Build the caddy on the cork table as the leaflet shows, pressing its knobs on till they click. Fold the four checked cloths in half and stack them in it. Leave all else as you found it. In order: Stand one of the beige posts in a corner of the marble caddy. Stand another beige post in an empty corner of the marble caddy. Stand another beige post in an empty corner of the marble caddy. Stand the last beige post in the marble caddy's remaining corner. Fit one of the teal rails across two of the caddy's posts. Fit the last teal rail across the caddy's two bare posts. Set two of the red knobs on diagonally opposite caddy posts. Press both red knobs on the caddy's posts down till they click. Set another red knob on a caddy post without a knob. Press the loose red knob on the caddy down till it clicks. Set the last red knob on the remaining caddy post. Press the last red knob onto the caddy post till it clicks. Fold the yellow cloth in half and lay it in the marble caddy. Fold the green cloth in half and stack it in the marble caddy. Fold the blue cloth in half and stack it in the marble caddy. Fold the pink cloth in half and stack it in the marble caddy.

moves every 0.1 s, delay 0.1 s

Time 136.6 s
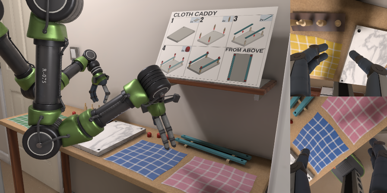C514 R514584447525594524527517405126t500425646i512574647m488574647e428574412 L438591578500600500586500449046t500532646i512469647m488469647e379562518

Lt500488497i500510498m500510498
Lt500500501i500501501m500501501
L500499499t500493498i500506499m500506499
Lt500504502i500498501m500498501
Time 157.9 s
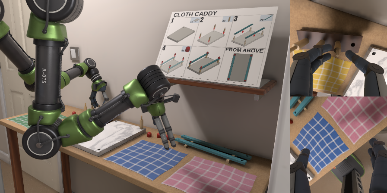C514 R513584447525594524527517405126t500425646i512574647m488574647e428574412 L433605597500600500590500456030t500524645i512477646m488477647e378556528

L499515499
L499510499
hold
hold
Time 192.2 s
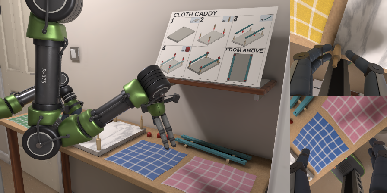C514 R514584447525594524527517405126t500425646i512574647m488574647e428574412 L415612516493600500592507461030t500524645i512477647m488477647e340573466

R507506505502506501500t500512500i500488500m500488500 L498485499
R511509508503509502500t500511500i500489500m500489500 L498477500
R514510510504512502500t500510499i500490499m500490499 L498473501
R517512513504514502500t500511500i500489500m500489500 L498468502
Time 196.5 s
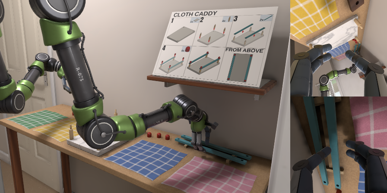C514 R562616489526596513436527428032t500475645i512524647m488524647e461572424 L410573570559574468578458546030t500524645i512477647m488477647e355572500

R508505507494501505500
R505506504494501506500
R503506502494501506500
R501505501494501506500
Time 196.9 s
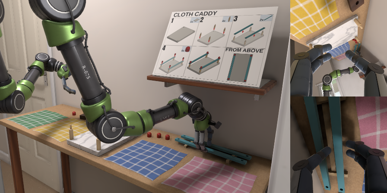C514 R565618491520598506434518427032t500475645i512524647m488524647e468570429 L410573570559574468578458546030t500524645i512477647m488477647e355572500

R501504501494501505500
R500504501495501504500
R500504501496500503500
R500503500497500502500
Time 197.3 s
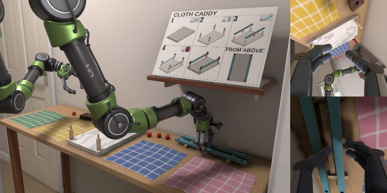C514 R565620492514599500433509427032t500475645i512524647m488524647e472568432 L410573570559574468578458546030t500524645i512477647m488477647e355572500

hold
hold
hold
Rt500504500i500495500m500495500
Rt500505500
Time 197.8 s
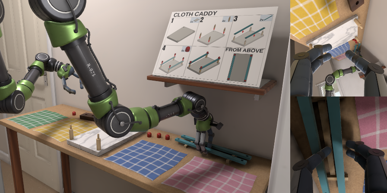C514 R565621492513599498433507426032t500475645i512524647m488524647e473567433 L410573570559574468578458546030t500524645i512477647m488477647e355572500

Ri500495500m500495500
Rt500505500i500495500m500495500
Rt500505500i500495500m500495500
Rt500505500i500495500m500495500
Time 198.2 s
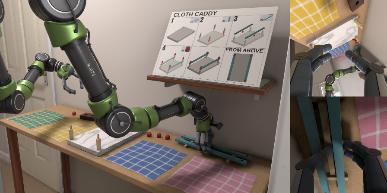C514 R565621492513599498433507426022t500480645i512519647m488519647e473567433 L410573570559574468578458546030t500524645i512477647m488477647e355572500

Rt500499500i500497500m500497500
Rt500507497i500494497m500494497
Rt500515493i500488495m500488495
Rt500522490i500484493m500484493
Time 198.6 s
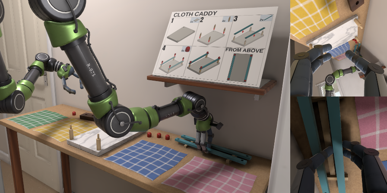C514 R565621492513599498433507426016t500482645i512515647m488515647e473567433 L410573570559574468578458546030t500524645i512477647m488477647e355572500

hold
hold
R499495499t500519492
R499492499
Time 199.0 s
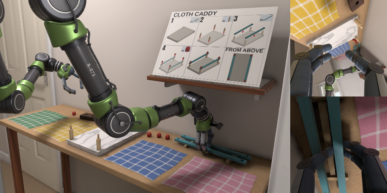C514 R565621492513599498433507426014t500484644i512515646m488515646e473567433 L410573570559574468578458546030t500524645i512477647m488477647e355572500

R497490497
R495491494
R492493491
R489495488
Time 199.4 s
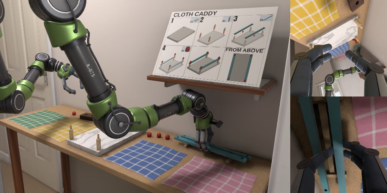C514 R564618491513599498433507426014t500484644i512515646m488515646e473568432 L410573570559574468578458546030t500524645i512477647m488477647e355572500

R485498485
R483499482
R480498479
R477498475
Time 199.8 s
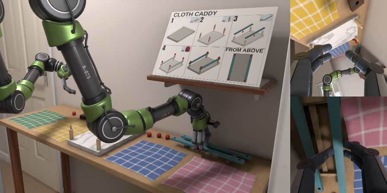C514 R560618486513599498433507426014t500484644i512515646m488515646e468570429 L410573570559574468578458546030t500524645i512477647m488477647e355572500

R474496472
R473493471
R473490470
R473488471
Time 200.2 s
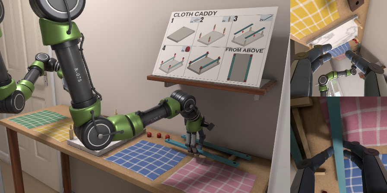C514 R551616477513599498433507426014t500484644i512515646m488515646e459573423 L410573570559574468578458546030t500524645i512477647m488477647e355572500

R474488473500500501500
R476488475
R479490478
R482491481
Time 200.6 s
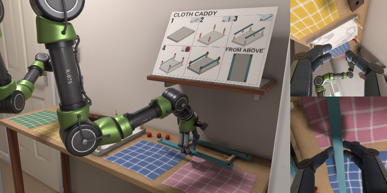C514 R543612469513599498433507426014t500484644i512515646m488515646e450574417 L410573570559574468578458546030t500524645i512477647m488477647e355572500

R488494487
hold
hold
hold
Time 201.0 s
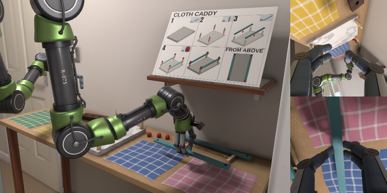C514 R539610465512599498433507426014t500484644i512515646m488515646e445575414 L410573570559574468578458546030t500524645i512477647m488477647e355572500

hold
R495497499500498500500
R491495499499496500500
R486494500499493500500
R483493500499491500500
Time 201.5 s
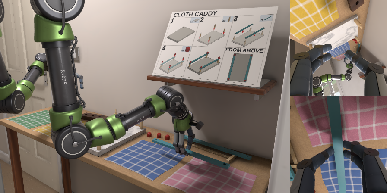C514 R537610465512599498435506425014t500484644i512515646m488515646e445575414 L410573570559574468578458546030t500524645i512477647m488477647e355572500

R479491500499489500500
R476489500499488501500
R472488501499486501500
R468486501498484501500
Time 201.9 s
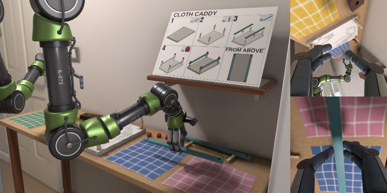C514 R531607465512599498444505417014t500484644i512515646m488515646e441575412 L410573570559574468578458546030t500524645i512477647m488477647e355572500

R465485501498482501500
R464484501498482501500
R464485501498482501500
R464485501498482501500
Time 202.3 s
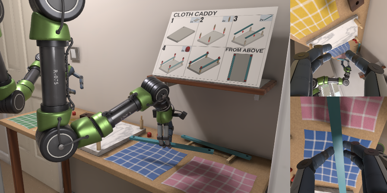C514 R519602466512599498462503408014t500484644i512515646m488515646e436575409 L410573570559574468578458546030t500524645i512477647m488477647e355572500

R464486503498481501500
R465487506498481501500
R465490512499481501500
R465492518500481501500
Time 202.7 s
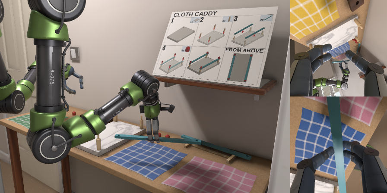C514 R508598467512599498483500402014t500484644i512515646m488515646e432574406 L410573570559574468578458546030t500524645i512477647m488477647e355572500

R466495523500482500500
R466497525500482500500
R466497527500482500500t500518493i500484493m500484493
R466497528500481501500
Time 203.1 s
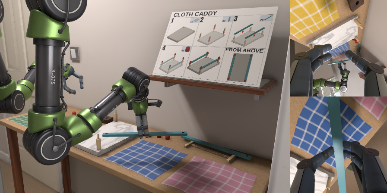C514 R496596475512599500504500400014t500484644i512515646m488515646e432574403 L410573570559574468578458546030t500524645i512477647m488477647e355572500

R466497528501481501500
R466497528501481501500
R466497527501481501500
R466497528500481501500
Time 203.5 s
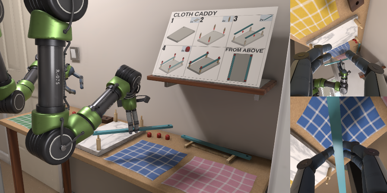C514 R485595485512599503525500403014t500484645i512515646m488515646e434574403 L410573570559574468578458546030t500524645i512477647m488477647e355572500

R466498528500481501500
R466498528500481500500
R467497528501482500500
R467498530501482500500
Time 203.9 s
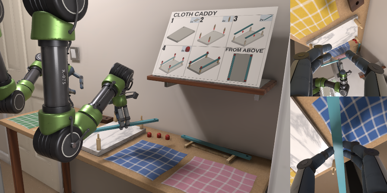C514 R474595495511599505546499411014t500484645i512515646m488515646e439575406 L410573570559574468578458546030t500524645i512477647m488477647e355572500

R466498535501484501500
R465499540500485501500
R466500544500487501500
R466501546500488501500
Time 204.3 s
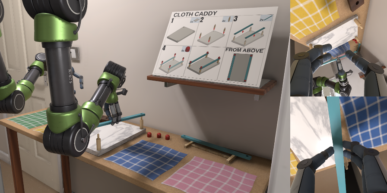C514 R463594507510599507561499421014t500484645i512515646m488515646e442575413 L410573570559574468578458546030t500524645i512477647m488477647e355572500

R467501547501489501500
R467501547501489501500
R467500547501489500500
R468500546501489500500
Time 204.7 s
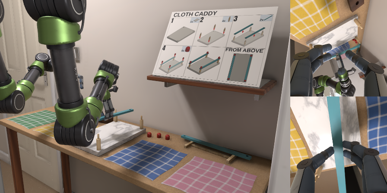C514 R452595523508599508571500430014t500484645i512515646m488515646e445574426 L410573570559574468578458546030t500524645i512477647m488477647e355572500

R470501542501489500500
R473502536501491501500
R477503530501494501500
R480503524
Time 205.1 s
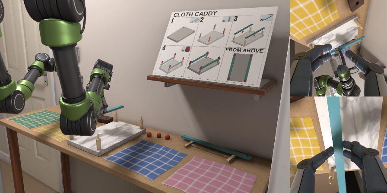C514 R442596537507599509579500439014t500484645i512515646m488515646e445571439 L410573570559574468578458546030t500524645i512477647m488477647e355572500

R483503519
R485503515
R490502510
R495501504500499500500
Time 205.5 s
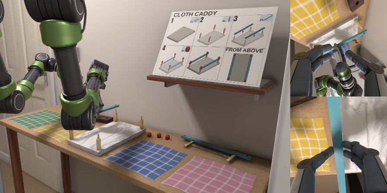C514 R436597544507599509580500440014t500484645i512515646m488515646e443569446 L410573570559574468578458546030t500524645i512477647m488477647e355572500

hold
hold
hold
hold
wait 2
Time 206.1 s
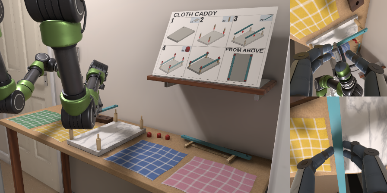C514 R435598545507599509580500440014t500484645i512515646m488515646e443568447 L410573570559574468578458546030t500524645i512477647m488477647e355572500

R501499498
hold
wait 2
R501502499501500501500
R502504499502501502500
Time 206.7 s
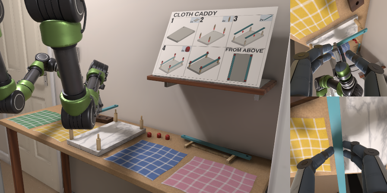C514 R436598545507599509580500440014t500484645i512515646m488515646e443568447 L410573570559574468578458546030t500524645i512477647m488477647e355572500

R502506499
R502506499
R501505499501500501500
R501505499
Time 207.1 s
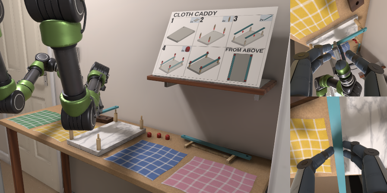C514 R436600545505599511580502440014t500484645i512515646m488515646e444569445 L410573570559574468578458546030t500524645i512477647m488477647e355572500

R500504499
R500504498
R500504498
R500504498
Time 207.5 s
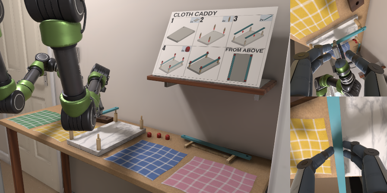C514 R436601545505599511580503440014t500484645i512515646m488515646e444569445 L410573570559574468578458546030t500524645i512477647m488477647e355572500

R500503499
R500502499
hold
hold
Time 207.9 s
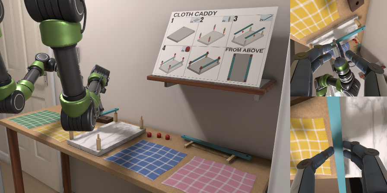C514 R436603545505599511580503440014t500484645i512515646m488515646e444569444 L410573570559574468578458546030t500524645i512477647m488477647e355572500

hold
R501501499
R501503499
R500506498
R500506498
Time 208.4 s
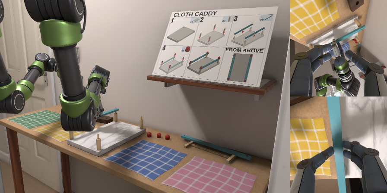C514 R436603545505599511580503440014t500484645i512515646m488515646e444569444 L410573570559574468578458546030t500524645i512477647m488477647e355572500

R500506498
R500505499
R500506499
R500505499
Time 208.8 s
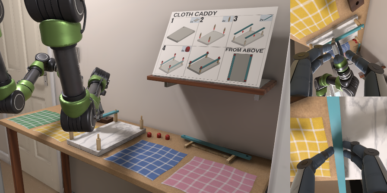C514 R436606545505599511580503440014t500484645i512515646m488515646e444570444 L410573570559574468578458546030t500524645i512477647m488477647e355572500

R500504499
R500503499
hold
hold
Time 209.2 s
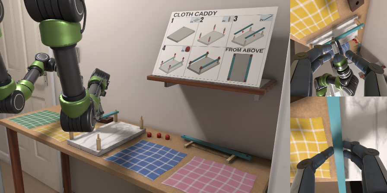C514 R436607545505599511580503440014t500484645i512515646m488515646e444570443 L410573570559574468578458546030t500524645i512477647m488477647e355572500

Rt500514495i500488495m500488495
R500503498t500505499i500496499m500496499
Rt500499500i500501500m500501500
Rt500498500i500502500m500502500
Rt500497500i500503500m500503500
Rt500496500i500504500m500504500
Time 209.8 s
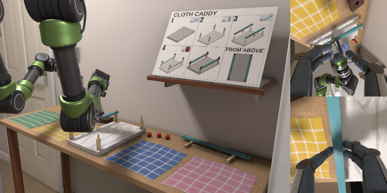C514 R436607545505599511580503440019t500481645i512517646m488517646e444570443 L410573570559574468578458546030t500524645i512477647m488477647e355572500

Rt500495500i500505500m500505500
hold
Ri500503500
Rm500502500
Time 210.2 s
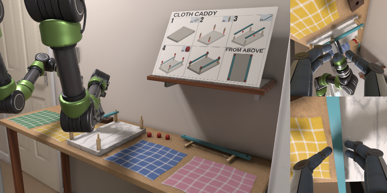C514 R436607545505599511580503440029t500476645i512522646m488522646e444570443 L410573570559574468578458546030t500524645i512477647m488477647e355572500

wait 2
R501493499
R501485499
R501477499
R501473498
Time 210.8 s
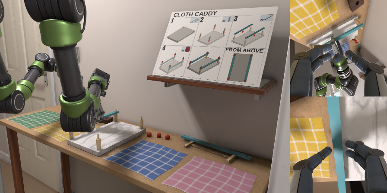C514 R436606545505599511580503440030t500476645i512523646m488523646e444570444 L410573570559574468578458546030t500524645i512477647m488477647e355572500

R505472491500502500500
R510474483501504501500
R519481471502507501500
R525489460503510502500 L501499498
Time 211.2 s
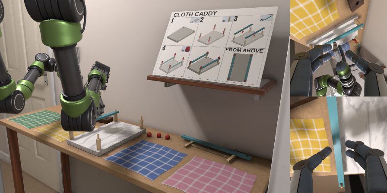C514 R437597543505599512579504438030t500476645i512523646m488523646e444570444 L410573570559574468578458546030t500524645i512477647m488477647e355572500

R531494451503512502500
R534497447504513503500
R535497445504514502500
R535497445504514502500
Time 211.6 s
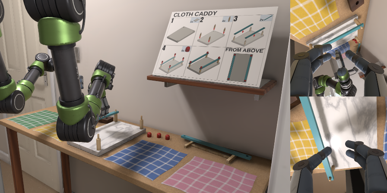C514 R447594529504599515570508429030t500476645i512523646m488523646e445573429 L410573570559574468578458546030t500524645i512477647m488477647e355572500

R535497444504515502500
R536497445504515502500
R537499446504515502500
R538500449504516502500
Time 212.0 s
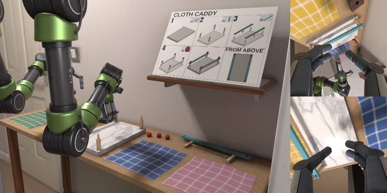C514 R459593511503598520557514419030t500476645i512523646m488523646e441575410 L410573570559574468578458546030t500524645i512477647m488477647e355572500

R540503455504517501500
R541505460503519500500
R543507464503521500500
R544508465503522500500
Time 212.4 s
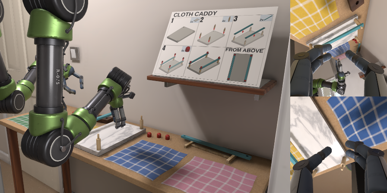C514 R472594496505597524541520411030t500476645i512523646m488523646e433573398 L410573570559574468578458546030t500524645i512477647m488477647e355572500

R544509466504522500500
R544509466504521499500
R544509466503521499500
R544509466503521499500
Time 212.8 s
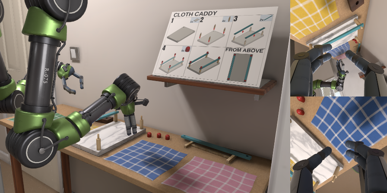C514 R486597484510596526517524404030t500476645i512523646m488523646e424571395 L410573570559574468578458546030t500524645i512477647m488477647e355572500

R544509466503522500500
R545509466504522500500
R545509469503522500500
R546510473503521500500
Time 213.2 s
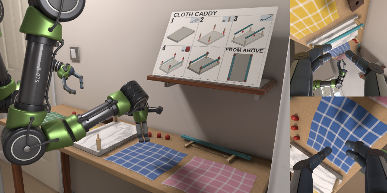C514 R501599473517595527494528404030t500476645i512523646m488523646e418571398 L410573570559574468578458546030t500524645i512477647m488477647e355572500

R549512486502522499500
R552515498502522499500
R553517509501522498500
R555518515501522498500
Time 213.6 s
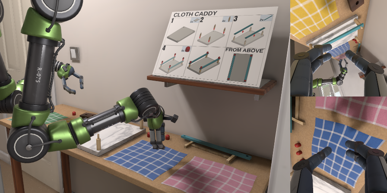C514 R517603467523594525470531410030t500476645i512523646m488523646e421572403 L410573570559574468578458546030t500524645i512477647m488477647e355572500

R555518517501521498500
R555518519502521498500
R553516523502519498500
R551513528501515498500
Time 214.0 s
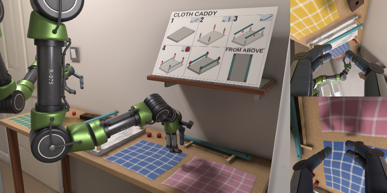C514 R535610472529594519450532420030t500476645i512523646m488523646e434574408 L410573570559574468578458546030t500524645i512477647m488477647e355572500

R547509534501509499500
R543505537
R536503536
R530502533
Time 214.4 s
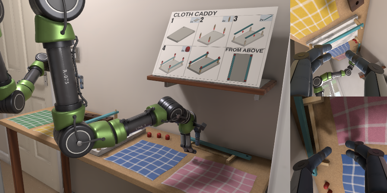C514 R551614482532593516440534428030t500476645i512523646m488523646e449575416 L410573570559574468578458546030t500524645i512477647m488477647e355572500

R525501527
R522500523
R518500519
R515500516
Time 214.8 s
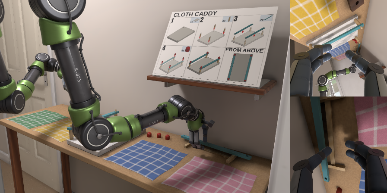C514 R561614492532593516440534428030t500476645i512523646m488523646e459573423 L410573570559574468578458546030t500524645i512477647m488477647e355572500

R509500510
R505499505
R501499501
hold
